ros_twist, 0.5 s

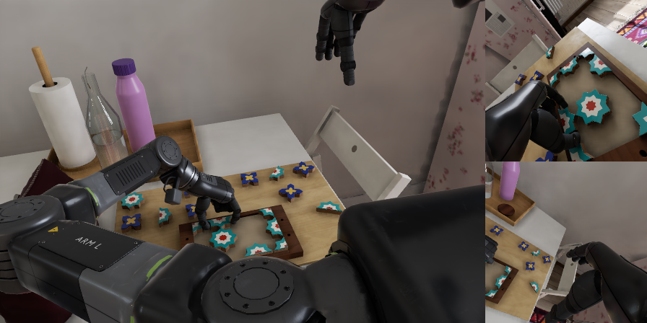R 437 22 409, 0 0 -100, 100 0 0, 96, tips 15 -12 123, 21 106 124, 4 106 125, -13 107 122, -28 104 102. L 500 240 37, 0 0 -100, -7 100 0, 31, tips 15 -15 124, 15 -78 125, 6 -44 67, -10 -42 58, -22 -40 53. Base. Camera -105 248 621, 82 -9 -57, -15 -99 -6

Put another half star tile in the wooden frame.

right_twist: {linear: {x: 0.000, y: 0.000, z: 0.000}, angular: {x: 0.00, y: 0.00, z: 0.00}}
right_gripper: {position: 0.096}
right_thumb: {thumb_x: 0.000, thumb_y: 0.000, thumb_z: 0.000}
right_index: {index_x: 0.000, index_y: 0.000, index_z: 0.000}
right_middle: {middle_x: 0.000, middle_y: 0.000, middle_z: 0.000}
right_ring: {ring_x: 0.000, ring_y: 0.000, ring_z: 0.000}
right_little: {little_x: 0.000, little_y: 0.000, little_z: 0.000}
left_twist: {linear: {x: 0.063, y: -0.068, z: 0.046}, angular: {x: 0.00, y: 0.00, z: 0.39}}
left_gripper: {position: 0.030}
left_thumb: {thumb_x: 0.000, thumb_y: -0.002, thumb_z: 0.000}
left_index: {index_x: 0.000, index_y: 0.000, index_z: 0.000}
left_middle: {middle_x: 0.000, middle_y: 0.001, middle_z: 0.011}
left_ring: {ring_x: 0.000, ring_y: 0.001, ring_z: 0.009}
left_little: {little_x: -0.001, little_y: -0.001, little_z: 0.009}
cmd_vel: {linear: {x: 0.000, y: 0.000}, angular: {z: 0.000}}
